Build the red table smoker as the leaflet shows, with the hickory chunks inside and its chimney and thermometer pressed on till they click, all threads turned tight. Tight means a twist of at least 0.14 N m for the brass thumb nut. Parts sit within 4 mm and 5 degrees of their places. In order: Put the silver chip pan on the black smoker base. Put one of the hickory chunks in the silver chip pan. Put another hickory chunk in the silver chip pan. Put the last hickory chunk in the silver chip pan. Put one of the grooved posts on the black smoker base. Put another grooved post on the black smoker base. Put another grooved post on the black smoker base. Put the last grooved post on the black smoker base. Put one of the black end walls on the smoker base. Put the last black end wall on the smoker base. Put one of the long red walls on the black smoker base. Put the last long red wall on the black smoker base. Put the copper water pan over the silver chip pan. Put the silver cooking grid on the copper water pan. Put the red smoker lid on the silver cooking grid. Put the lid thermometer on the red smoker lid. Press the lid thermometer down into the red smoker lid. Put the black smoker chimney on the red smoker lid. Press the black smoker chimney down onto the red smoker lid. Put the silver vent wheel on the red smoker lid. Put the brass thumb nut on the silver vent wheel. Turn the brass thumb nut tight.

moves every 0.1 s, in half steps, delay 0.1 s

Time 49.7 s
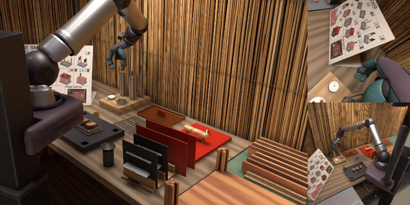C523 R460613627500600499417500557043t515518625i524576626m506576625r490540566l479539559e468525536

R521506559503530499500
R512506538503520499500
R508506518
R504502506500506500500
R502500501500502500500
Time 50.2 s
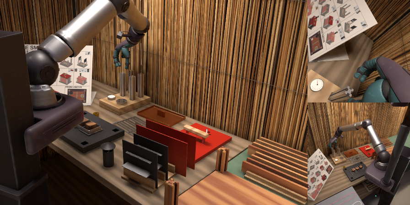C523 R464614637500600500428500570043t515518625i524576626m506576625r490540566l479539559e466529541

R501498498
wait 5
R500498496
hold
hold
hold
R498510499t500504500i500495500m500496500
R497526501t500505499i499496499m500497499
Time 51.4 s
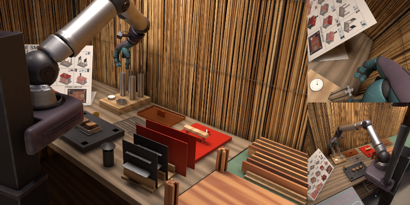C523 R464614637500600500429500570043t515518625i524576626m506576625r490540566l479539559e466529541

R496542500t500504500m500496500
R497552501t500505499i500497499m500498499
R498550499t500499500i500501500m500501500
R499540497t500504499i500498500m500498499
R499526497t500499500i500501500m500500501
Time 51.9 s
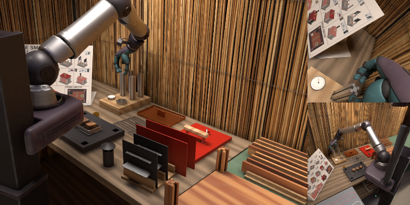C523 R464623638500600500429500570033t515523624i524571625m506572625r490540566l479539559e468533543

hold
hold
hold
hold
Rt500504501i500497501m500494500
hold
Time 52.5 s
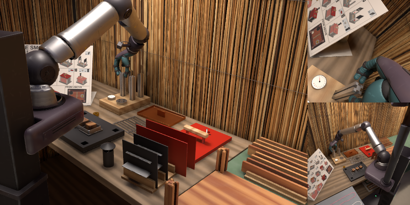C523 R464625638500600500429500570033t515523624i524572625m506571626r490540566l479539559e468534544

Rt500504500i500496500m500494499
Rt500506500i500494500m500494500
Rt500506500i500494500m500495500
Ri500495500m500495500
Rt500499500i500494500m500500499
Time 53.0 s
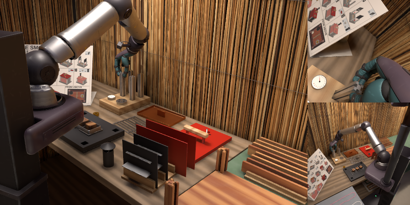C523 R464625638500600500429500570019t515529625i524564626m506563626r490540566l479539559e468534544

Rt500507498i500497499m500496498
Rt501519494i499493498m500492497r500501498l500500498
Rt503530489i498489496m499487495r500500497l501500497
R499496497t503531488i498487495m499486494
R499482497i498486495m499485493r500500497l501501497
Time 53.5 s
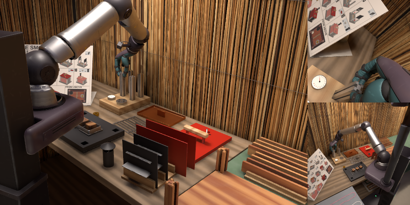C523 R464626638500600500429500570016t515531624i524562626m506562625r490540563l479539557e468534544

R500462496t503529488r500500497
R497434492l500500498
R490416483r500500497l500500498
R470420457
R449436429r500501497l500501498
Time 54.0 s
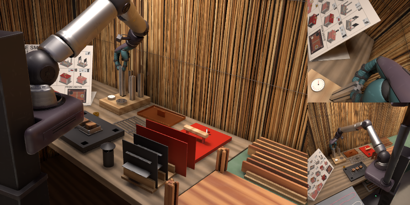C523 R463616637500600500429500570016t515531624i524562625m507562625r491540559l479540554e467530542

R433458405
R425476393e471418425
R422490390r499501499l500501499
R423500388
R423506388
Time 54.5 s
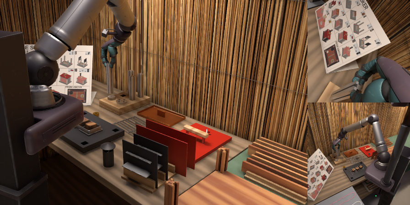C523 R449609619500600500429500570016t515531624i524562625m507562625r490541557l478541552e461513528

R423510388r500501499l500501499
R421514387
R422520390
R430524397
R440526410
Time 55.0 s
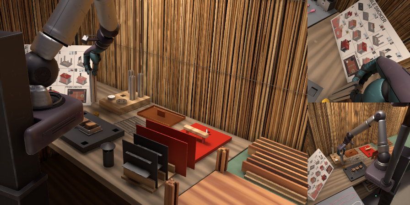C523 R432612597500600500429500570016t515531624i524562625m507562625r490542556l478542551e456503514

R455526431
R468524452
R483516473
hold
hold
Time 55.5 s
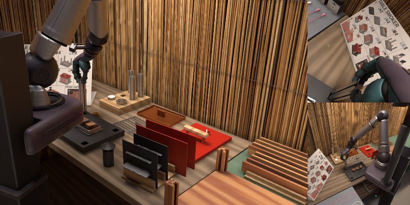C523 R424617586500600500429500570016t515531624i524562625m507562625r490542556l478542551e455501509

hold
hold
R500500496
R499504493504498500500t504529488r500501500
R499510493
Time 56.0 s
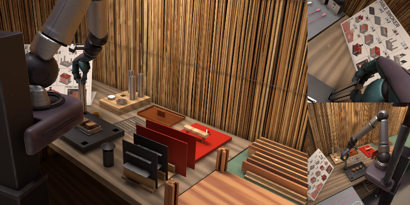C523 R424617586500600500429500570016t515531624i524562625m507562625r490542556l478542551e455501509

R500512496
R499514497
R499514497502500501500
R499514497
R499512497
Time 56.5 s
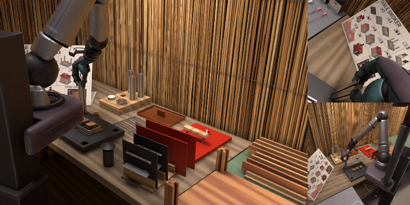C523 R424620586500600502428499570016t516531625i524562626m507562625r490543556l478542551e458503510

R499512497
R499514497
R501514498
R499514497
R499512497
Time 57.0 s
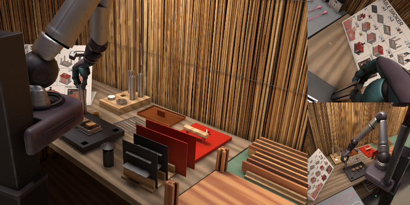C523 R424623586500600502428498570016t516531625i524562626m507562625r490543556l478542551e461505511

R499508497
R501504498
hold
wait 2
Rt504527489m498486494
Rt502514496i499493498m499493497
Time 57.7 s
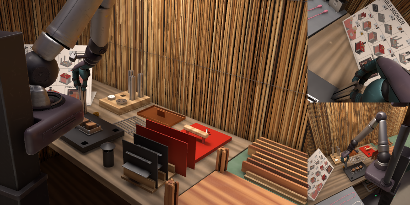C523 R424624586500600502428498570016t516531624i524562626m507562625r490543556l478542551e462507512

Rt500499500i500501500m501500500
Rt500498500i500502500m501503500
R501498498t500496500i500504500m501505500
Rt500491500i500509500m500509500r500499502l500499502
Rt499492500r500497504
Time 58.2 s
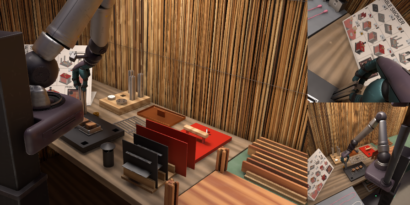C523 R424624586500600502428498570021t516528625i524565626m507565625r490543556l478542551e462507512

R499498497t499495500i499504500m499504500r500496505l501498505
Rt499500500r500499506l501497504
Rr500500504l501498505
Rr500501503l500499504
Rr500500502
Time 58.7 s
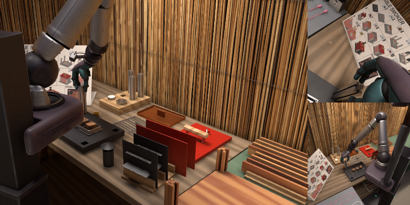C523 R424624586500600502428498570034t515522625i523571626m506572626r490540563l479539557e462507512

R501498498r500500502
hold
R501496498
R499486497
R499466497
R509448510501500498500
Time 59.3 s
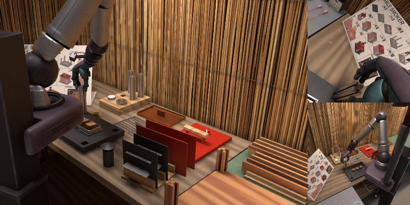C523 R424624586500600502428498570034t515522625i523571626m506572626r490540566l478539559e462506512

R526438532504500495500e455468483
R546442560507500494500e464480502
R566452586508500492500e484498524
R577466601508500490500
R584478611508500490500
